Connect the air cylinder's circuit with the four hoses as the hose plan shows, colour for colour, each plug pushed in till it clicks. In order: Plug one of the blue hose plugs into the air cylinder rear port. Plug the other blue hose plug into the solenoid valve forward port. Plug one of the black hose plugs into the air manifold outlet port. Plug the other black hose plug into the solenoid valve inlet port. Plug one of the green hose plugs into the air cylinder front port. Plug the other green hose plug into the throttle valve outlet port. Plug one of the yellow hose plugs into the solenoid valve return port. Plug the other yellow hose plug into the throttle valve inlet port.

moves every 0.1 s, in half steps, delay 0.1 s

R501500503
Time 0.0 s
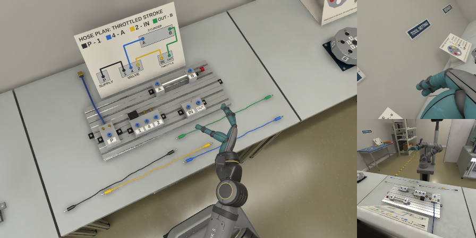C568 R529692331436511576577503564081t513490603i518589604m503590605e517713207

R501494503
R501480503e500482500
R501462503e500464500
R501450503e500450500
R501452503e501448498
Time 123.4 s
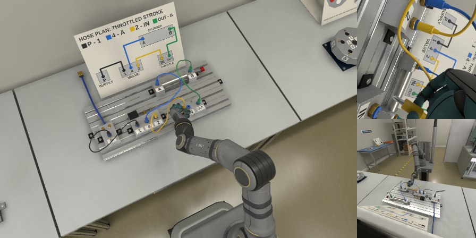C568 R516773377549546574417501555002t514529590i515548591m506538553e554690294

R525512528522500488500
R512510516
hold
R501500502
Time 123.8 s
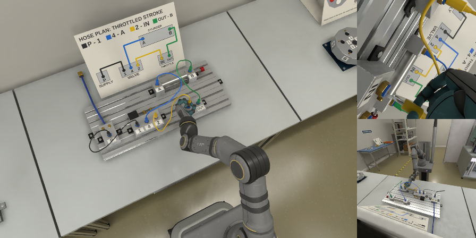C568 R521775383553531579417500556002t514529590i515548591m506538553e554696298

hold
hold
R498504499508502500500
R497508497514504502500e496522515
R497508497514502502500
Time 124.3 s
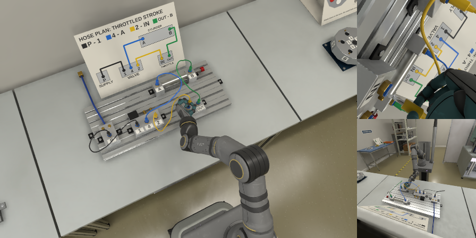C568 R522775383553529580417499556002t514529590i515548591m506538553e553696299

hold
hold
hold
hold
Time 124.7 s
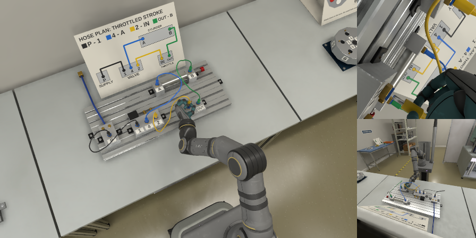C568 R521776383554525581418495556002t514529590i515548591m506538553e553699301

R501502498
hold
R501506498
R501506498
R500510500
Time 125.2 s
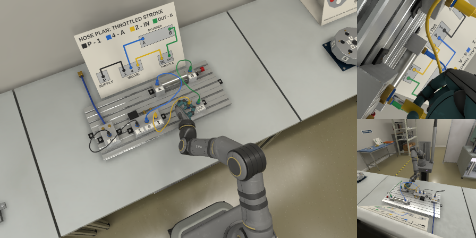C568 R521776383554525581418495556002t514529590i515548591m506538553e553699301

R500510500
hold
hold
hold
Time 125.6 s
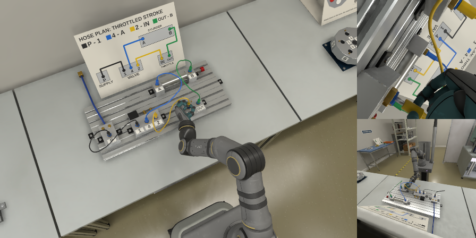C568 R521778383554525581418495556002t514529590i515548591m506538553e552700301

R504510501t503515492i504484488
R504516501t504522486i505479482
R506520500
R507524498t505524485i506477481
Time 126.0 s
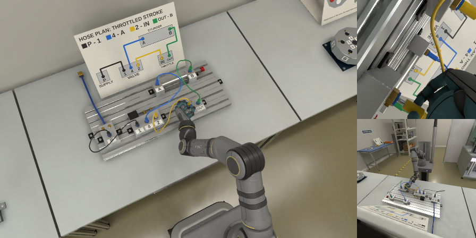C568 R521779383553525581418494556001t514529589i516548591m506538553e552701302

R507524496
R507528496
R507530496
R509532496
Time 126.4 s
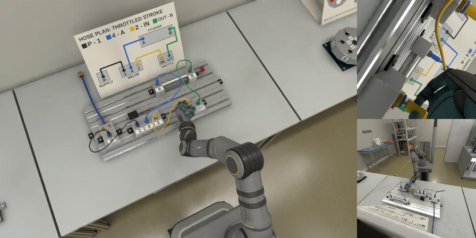C568 R521780383553524581418493556000t512530589i515548591m506538553e552702303

R509530496
hold
hold
hold
R505512497
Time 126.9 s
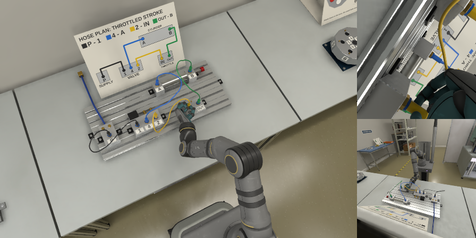C568 R522782383553524581418493556000t511531589i515549592m506538553e552704304

R502504499498500499500t506517489i505480486
R502502501500500500500t502506497i502492497
Rt499500500i500500501
Rt500499500i500501500
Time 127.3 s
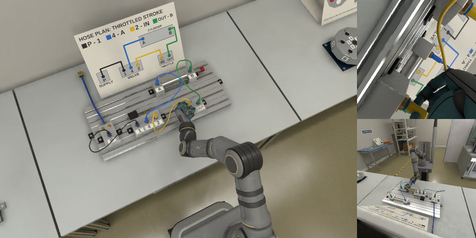C568 R521782383553525581418493556001t511530589i516549592m506538553e552703303

Rt500498500i499501499
Rt500498500i499501499
Rt500494500i499505499m500500501
Rt501492502i499508499m500499505
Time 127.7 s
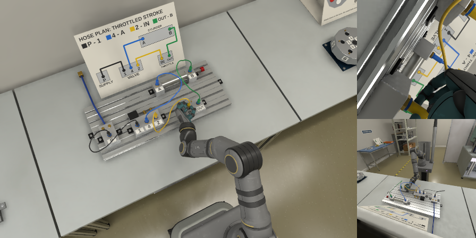C568 R522782383553524581418493556005t510528589i515552592m506538553e552704303

Rt503494501i499507499m500500505
R500500500i500503500m500500505
R499500498m500500505
R496498493t501500500i500499500
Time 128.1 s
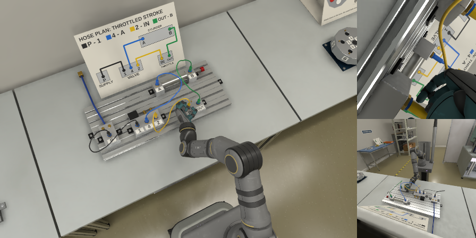C568 R522782382553524581418493556014t513521590i514559592m506537558e552704303

R490498485t501500500i500499500
R484496477m500500501
R481496465
R485490444m500500501
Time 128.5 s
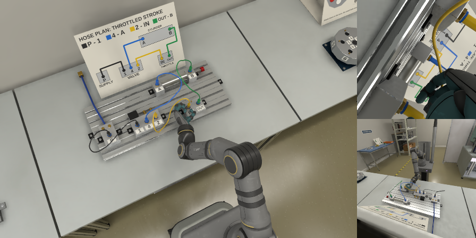C568 R520782380553524581418493556014t514521590i514558592m506537562e551703303

R492480421
R496464405
R499450404
R504436416
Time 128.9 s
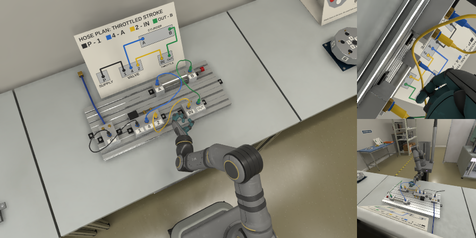C568 R518778366553525581417493556014t514521590i514558592m506537562e550698299

R506428429
R510426445
R511432455
R509446467
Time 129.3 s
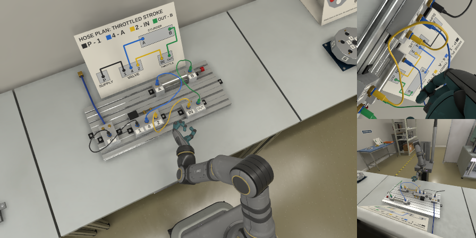C568 R519766354553524581417493556014t514521590i514558592m506537562e552686288

R505460474
R504478487
R502490494
hold
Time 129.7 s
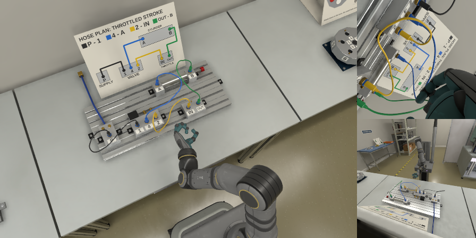C568 R520759349553524581418493556014t514521590i514558592m506537562e554680280

hold
hold
hold
hold
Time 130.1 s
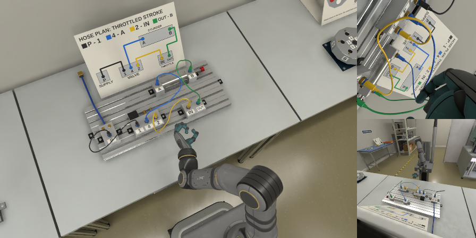C568 R520759349553524581418493556014t514521590i514558592m506537562e554680280

hold
hold
hold
hold
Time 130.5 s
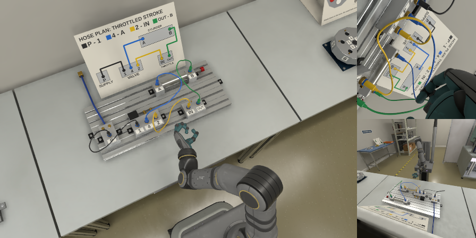C568 R520759349553524581418493556014t514521590i514558592m506537562e554680280

done
